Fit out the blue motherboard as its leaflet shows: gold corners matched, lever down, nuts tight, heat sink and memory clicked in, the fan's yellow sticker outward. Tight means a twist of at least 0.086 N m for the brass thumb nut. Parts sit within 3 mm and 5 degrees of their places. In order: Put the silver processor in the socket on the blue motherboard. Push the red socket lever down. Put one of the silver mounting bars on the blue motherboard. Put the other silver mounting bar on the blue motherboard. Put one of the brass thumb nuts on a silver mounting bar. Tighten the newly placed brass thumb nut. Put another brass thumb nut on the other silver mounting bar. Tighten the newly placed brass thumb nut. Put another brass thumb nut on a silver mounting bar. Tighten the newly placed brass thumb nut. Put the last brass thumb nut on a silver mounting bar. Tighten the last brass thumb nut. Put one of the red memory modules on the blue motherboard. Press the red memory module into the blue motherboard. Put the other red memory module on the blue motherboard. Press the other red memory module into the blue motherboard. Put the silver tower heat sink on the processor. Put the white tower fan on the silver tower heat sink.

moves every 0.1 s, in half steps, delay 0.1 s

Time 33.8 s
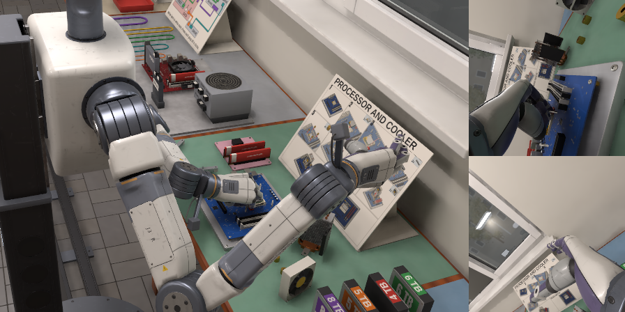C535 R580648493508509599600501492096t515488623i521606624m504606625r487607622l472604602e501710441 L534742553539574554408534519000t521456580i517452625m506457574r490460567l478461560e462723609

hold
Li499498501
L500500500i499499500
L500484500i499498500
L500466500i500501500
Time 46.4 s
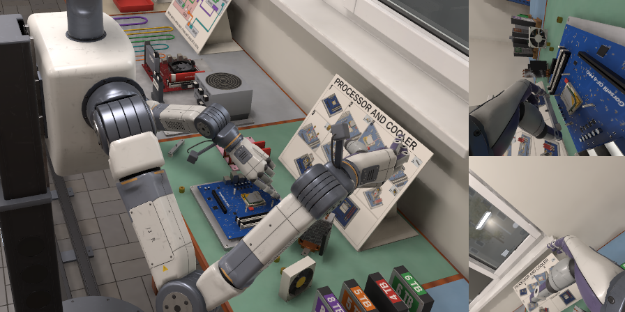C535 R580648493508509599600501492096t515488623i521606624m504606625r487607622l472604602e501710441 L545734567563573526459502591058t515503625i515404627m506455563r489458556l478458550e448723628

hold
hold
hold
hold
L498506500
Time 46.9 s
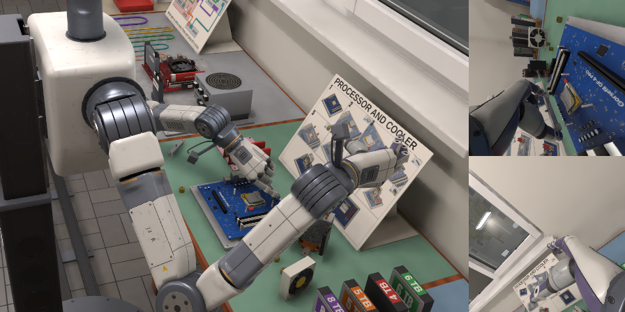C535 R580648493508509599600501492096t515488623i521606624m504606625r487607622l472604602e501710441 L545734567563573526459502591058t516503625i514405626m506455563r490457556l478458550e448723628

L499512498502502500500
L499516498
L500512500
L500512502t499490501i501509501
L500510500
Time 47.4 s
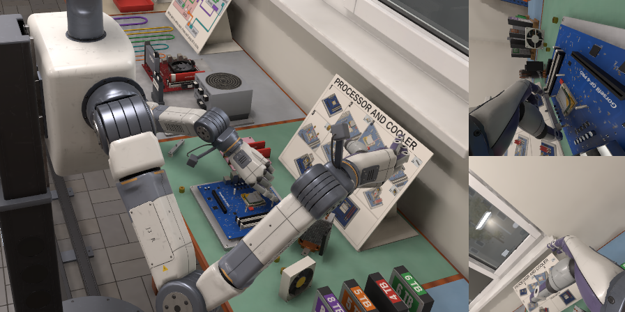C535 R580648493508509599600501492096t515488623i521606624m504606625r487607622l472604602e501710441 L545737567563573526460501592058t516503625i514405626m506455563r490457556l478458550e447723628

L500508500
L500502500
hold
hold
hold
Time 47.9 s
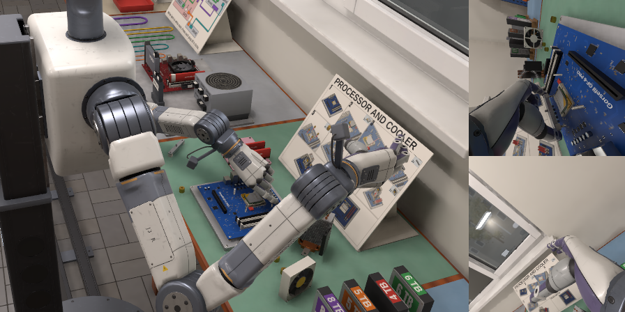C535 R580648493508509599600501492096t515488623i521606624m504606625r487607622l472604602e501710441 L545738567563573526460501592058t515503625i515405626m506455563r490457556l478458550e447723628

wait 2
L500508500500500502500
L500514500501500504500
L500518500
L500518498501498502500
hold
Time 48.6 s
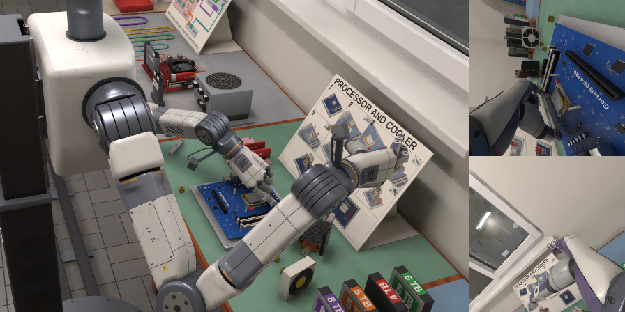C535 R581648493508509599600501492096t515488623i521606624m504606625r487607622l472604602e501710441 L545741567561574527460500592058t515503625i515405626m506455563r490457556l478458550e447723627

L500504500500500502500
hold
L500500500
Lt500493501i501507502
Lt500498501i500502501
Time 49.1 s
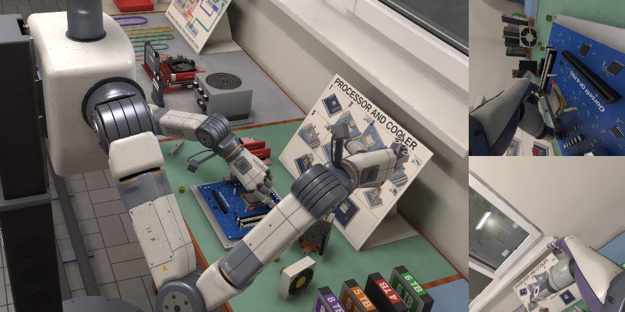C535 R580648493508509599600501492096t515488623i521606624m504606625r487607622l472604602e501710441 L545742567560575527460500591058t515503624i515405626m506455563r490457556l478458550e447723627

Lt500501500i500499500
Lt500502500i500498500
hold
Lt500501500
L500498500
L500486500
